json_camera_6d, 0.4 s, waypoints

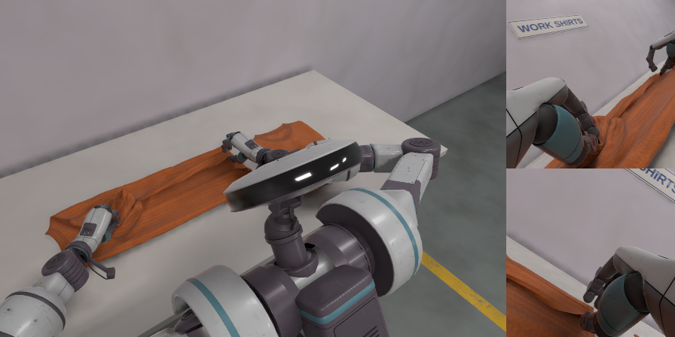R -87 -58 1502, -47 22 86, -46 -89 -3, 16, tips 21 40 153, 30 77 155, 6 76 154. L -422 167 1219, 2 12 99, -8 99 -11, 0, tips 22 -55 149, 30 -67 153, 6 -67 153. Base. Camera 1792, 4 -75 -66
{"right": {"position": [-0.087, -0.058, 1.502], "rotation": [-0.755, 0.405, -0.515, -0.457, -0.889, -0.027], "gripper": 0.016, "thumb": [0.021, 0.040, 0.153], "index": [0.030, 0.077, 0.155], "middle": [0.006, 0.076, 0.154]}, "left": {"position": [-0.422, 0.167, 1.219], "rotation": [0.997, 0.075, -0.026, -0.078, 0.990, -0.113], "gripper": 0.000, "thumb": [0.022, -0.055, 0.149], "index": [0.030, -0.067, 0.153], "middle": [0.006, -0.067, 0.153]}, "base": [0.000, 0.000, 0.000]}

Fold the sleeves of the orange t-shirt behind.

{"right": {"position": [-0.084, -0.057, 1.497], "rotation": [-0.755, 0.405, -0.516, -0.458, -0.889, -0.027], "gripper": 0.029, "thumb": [0.021, 0.033, 0.154], "index": [0.030, 0.083, 0.155], "middle": [0.006, 0.083, 0.154]}, "left": {"position": [-0.422, 0.167, 1.218], "rotation": [0.997, 0.075, -0.026, -0.078, 0.990, -0.114], "gripper": 0.000, "thumb": [0.024, -0.069, 0.143], "index": [0.029, -0.054, 0.148], "middle": [0.007, -0.063, 0.150]}, "base": [0.000, 0.000, 0.000]}
